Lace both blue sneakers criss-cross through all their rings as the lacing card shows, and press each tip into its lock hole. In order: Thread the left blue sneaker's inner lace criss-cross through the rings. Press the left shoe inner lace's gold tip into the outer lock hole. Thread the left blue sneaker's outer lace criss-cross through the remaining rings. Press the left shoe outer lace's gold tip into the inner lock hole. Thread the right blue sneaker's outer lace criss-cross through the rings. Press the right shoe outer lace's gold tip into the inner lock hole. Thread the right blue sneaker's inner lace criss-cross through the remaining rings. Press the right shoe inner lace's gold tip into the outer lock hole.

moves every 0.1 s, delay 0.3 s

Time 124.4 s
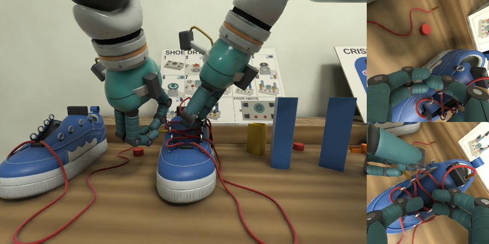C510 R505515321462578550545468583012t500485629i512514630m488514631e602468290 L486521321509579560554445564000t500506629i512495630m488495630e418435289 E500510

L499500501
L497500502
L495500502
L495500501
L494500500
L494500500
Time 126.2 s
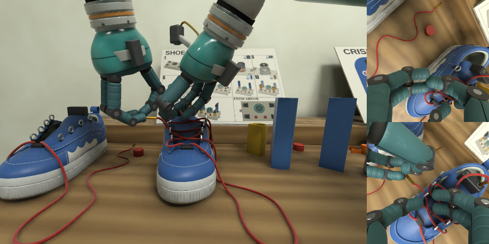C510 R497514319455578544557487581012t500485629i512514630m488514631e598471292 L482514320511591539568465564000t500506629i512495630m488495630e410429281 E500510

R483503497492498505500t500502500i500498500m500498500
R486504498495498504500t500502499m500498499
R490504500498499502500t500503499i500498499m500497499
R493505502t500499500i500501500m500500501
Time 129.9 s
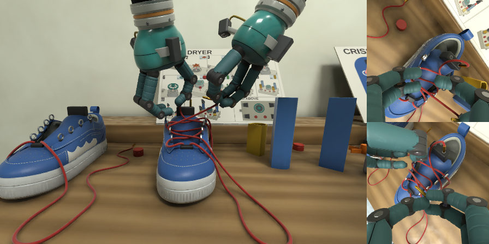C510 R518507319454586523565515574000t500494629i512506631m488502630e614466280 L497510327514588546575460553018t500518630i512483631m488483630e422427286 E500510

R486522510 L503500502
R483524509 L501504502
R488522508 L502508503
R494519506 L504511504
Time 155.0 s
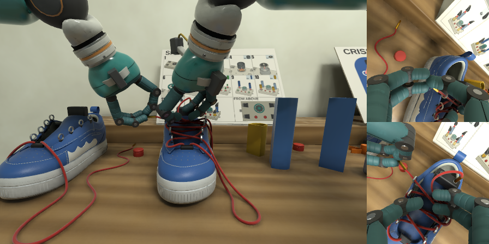C510 R500515328475574562578477558012t500485630i512514631m488514631e589467296 L479515337535577554578445529000t500506629i512495630m488494630e388472281 E500510

R490490500494496504500e500494499 L500489494486491503500t500498499
R494496500e499499500 L500494495491494502500
R498499500499499501500
hold
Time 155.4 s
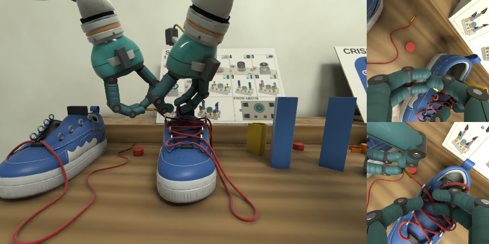C510 R496511328468579553575486565012t500485630i512514631m488514631e589464295 L478511333524588541575456549000t500506628i512495630m488494630e394466285 E500510

L500499501500500500500
hold
R498500500500499500500t500502500 L500500500
R491498501497496501500t500504499i500498499m500498499
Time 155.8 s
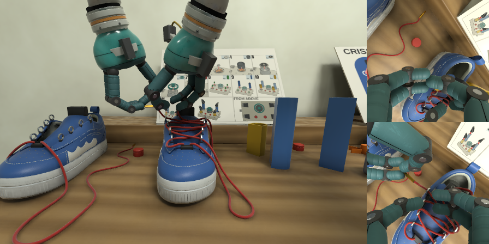C510 R494510328465580550574490567012t500485630i512514631m488514631e589463295 L478509332521591535573462557000t500506628i512495630m488494630e396464287 E500510

R483498501495494502500t500502500i500497500m500498500
R482499501495494502500t500502499i500498499m500498499
R485502502496495501500t500503498i500497499m500497499
R490504503t500499500i500499500m500499500
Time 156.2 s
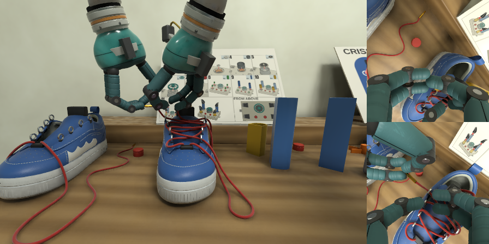C510 R492510328464580547572492569010t500486630i512514631m488514631e588464296 L478509332521591535573462557000t500506628i512495630m488494630e396464287 E500510

R493505503499499500500t500499501
R497504502i500501501m500501501
hold
hold
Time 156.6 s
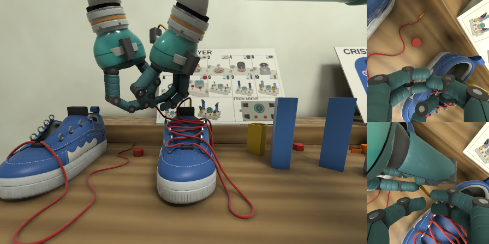C510 R486511329459582540567497574005t500489628i512511630m488511630e584465297 L478509332521591535573462557000t500506628i512495630m488494630e396464287 E500510

hold
Rt500504500i500496500m500496500
Rt500505500i500495500m500495500
Rt500505500i500495500m500495500
Rt500504500i500495500m500495500
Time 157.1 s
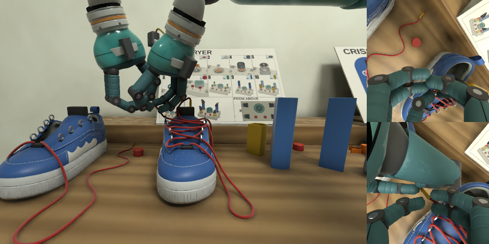C510 R485512329459582540567497574007t500487630i512512631m488512631e583466298 L478509332521591535573462557000t500506628i512495630m488494630e396464287 E500510

Rt500504500i500495500m500495500
Rt500499500i500499500m500495500
Rt500500499i500498499m500499500
Rt500503497i500496497m500498498
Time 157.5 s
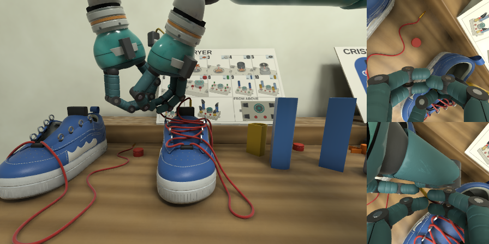C510 R485512329459582540567497574000t500493630i512507631m488506631e583466298 L478509332521591535573462557000t500506628i512495630m488494630e396464287 E500510

Rt500505497m500498498
hold
Ri500495498 Lt500499500m500501500
Rt500505497i500495497m500497498 Lt500501500i500499500m500499500
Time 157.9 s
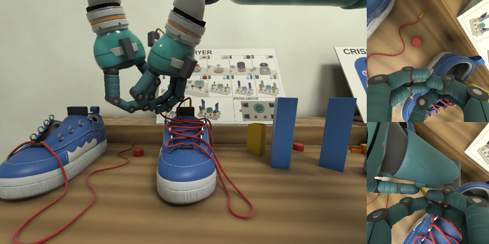C510 R485512329459582540567497574000t500492630i512506631m488503631e583466298 L478509332521591535573462557000t500506628i512495630m488494630e396464287 E500510

Lt500502500i500498500m500498500
Rt500504498i500496498m500498499 Lt500504500i500496500m500496500
Lt500505500i500495500m500495500
Lt500503500
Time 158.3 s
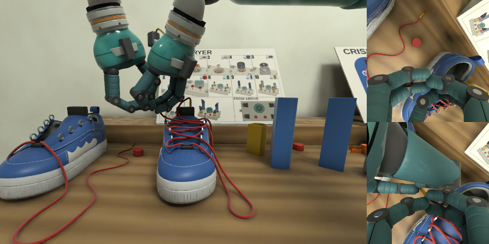C510 R485512329459582540567497574000t500493629i512506631m488503630e583466298 L478509332521591535573462557000t500506629i512495630m488494630e396464287 E500510

Rt500503498m500499499 Li500498500
R501499500 Lt500504500i500496500m500497500
R506497500 L496500500t500507501i500494501m500494501
R510494500 L492499500i500494501
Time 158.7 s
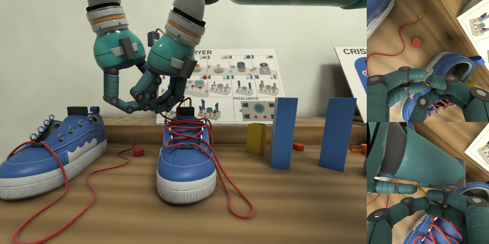C510 R485512329459582540567497574000t500494630i512506631m488502630e583466298 L478509332521591535573462557004t500511629i512490630m488490630e396464287 E500510

R508485500 L489497500
R504476500 L488495500
R501471501 L488495500
R500470500 L489495502499500500500
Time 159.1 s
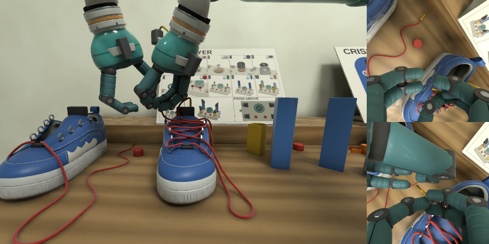C510 R487510329459582540567497574000t500494630i512506631m488503630e585465297 L476509332521591535573462557014t500516629i512485630m488485631e395464286 E500510

R499466498 L496496508496499500500
R497461497e496477497 L502497515494498500500
R496458497e494475496 L505497518493498500500e509498507
R496458496e493477496 L504497518493499500500e515501511
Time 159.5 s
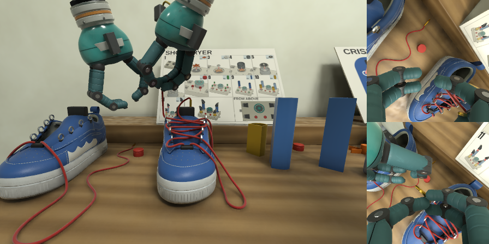C510 R488499329459582540567497574000t500494630i512505631m488503630e586459296 L471507333521592534573462557017t500518630i512483631m488483631e392463283 E500510

R495458495e492479496 L505498517493499500500
R496458496500500500500e491478495 L506498517493498500500
R496456496e490478495 L506495518494498500500
R496459495e489480495 L505498517494498500500
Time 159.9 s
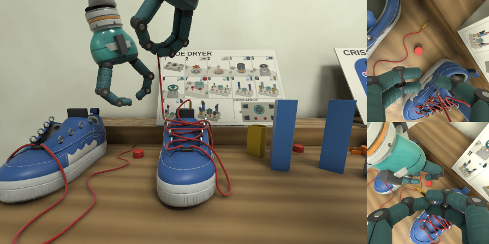C510 R487482328459582540567497574000t500494629i512505631m488503630e583450294 L472506339521594526572468562018t500518630i512483631m488483631e397463287 E500510

R495458496 L504498518494498500500
R496459496 L504499517494498500500
R496464496 L504498512495499500500
R497471497 L502499507497499500500
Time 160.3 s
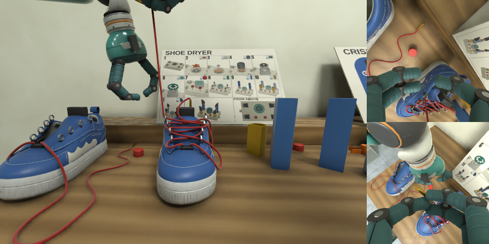C510 R485463326459582540567497574000t500494629i512505631m488503630e579440292 L475505347520597516570474567018t500518630i512483631m488483631e406463292 E500510

R498476498 L501499504
R498480498
R499489499 L500500500
hold
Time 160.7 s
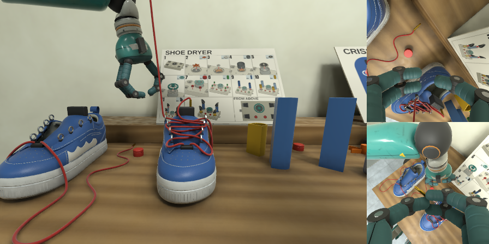C510 R483447324459582540567497574000t500494629i512505631m488503630e574432290 L476504352520598509569480570018t500518630i512483631m488483631e413463296 E500510

R500500500
hold
hold
hold
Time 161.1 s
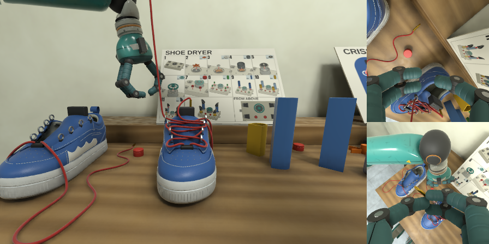C510 R483442324459582540567497574000t500494629i512505631m488503630e572430289 L476504352520598509568480570018t500518630i512483631m488483631e413463296 E500510

R500509501502499493500
R501517502504497486500
R500520502505497484500
R501519502505497483500
R501520502505497483500
R501520502505497483500
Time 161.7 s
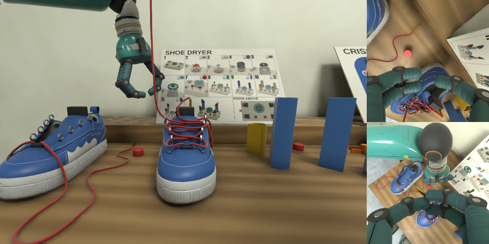C510 R483445324467585541565488575000t500494629i512505631m488503630e569429289 L476504352520598509568480570018t500518630i512483631m488483631e413463296 E500510

R501520502505497483500
R501520502505497483500
R501521502505497483500
R501520502505497483500
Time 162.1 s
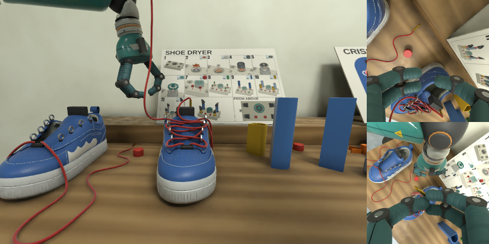C510 R484454325487587547555467577000t500494629i512505631m488503630e562428289 L476504352520598509568480570018t500518630i512483631m488483631e413463296 E500510

R501521501505497483500
R501521501505497483500
R500520502505497484500
R501521502505497483500e480500497
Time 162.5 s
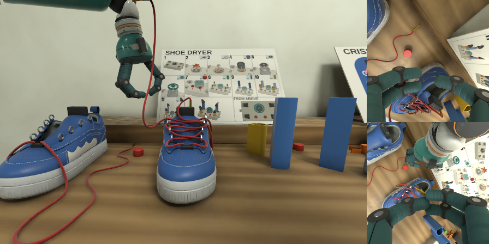C510 R485463326507584553541449576000t500494629i512505631m488503630e555428289 L476504352520598509568480570018t500518630i512483631m488483631e413463296 E500510

R501521502505497483500e479497494
R501521501505497483500e478496493
R501521502505497483500e479499494
R501521502505497483500
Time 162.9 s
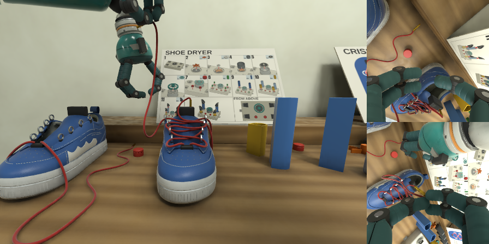C510 R486472327525576560523435573000t500494629i512505631m488503630e547429288 L476504352520598509568480570018t500518630i512483631m488483631e413463296 E500510

R501522502505497484500
R502521502505497484500
R504520503505497484500e479506495 L502500500
R506519505505497484500e478503492 L504500500
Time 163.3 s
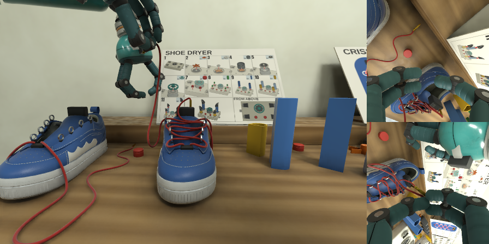C510 R487481328540563567501427568000t500494629i512505631m488503630e537429286 L476504352520598509568480570018t500518630i512483631m488483631e413463296 E500510

R511516509505497484500e485504495 L507501501499500501500
R515514512504497484500 L511503501498500501500
R518513514504498485500 L514504501497500501500
R518513515504498486500 L514503501497500501500
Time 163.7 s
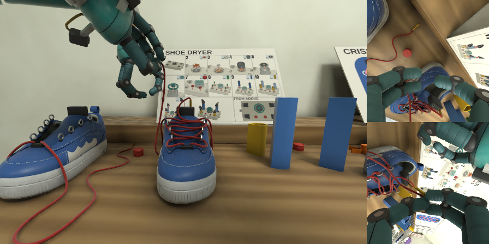C510 R489489330550546573479424562000t500494629i512505631m488503630e528432284 L477504352520598509568479570018t500518630i512483631m488483631e414463296 E500510

R517513514504497487500 L513503501498500502500
R514513511503497488500 L512503501498500501500
R508514506502499493500 L511501501
R503514502 L509500501500500500500
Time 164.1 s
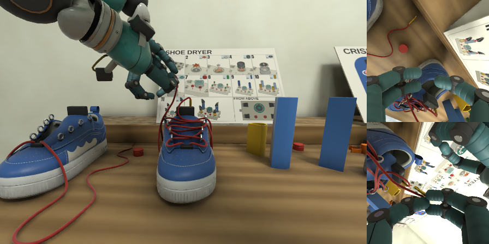C510 R496495336556528578460427556000t500494629i512505631m488503630e525435285 L482505353519598505569483571018t500518630i512483631m488483631e420463298 E500510

R501508500500500500500 L505500500
R500502500
L500500500
hold
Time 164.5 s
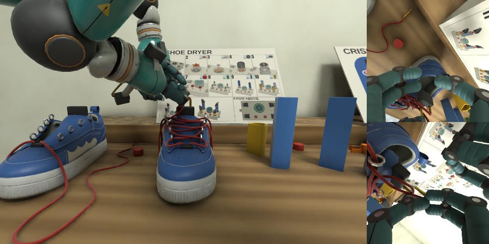C510 R500500339557519580451430552000t500494629i512505631m488503630e523440286 L487506353518598503569485571018t500518630i512483631m488483631e425463300 E500510

hold
hold
hold
R500503499507500498500e488502494
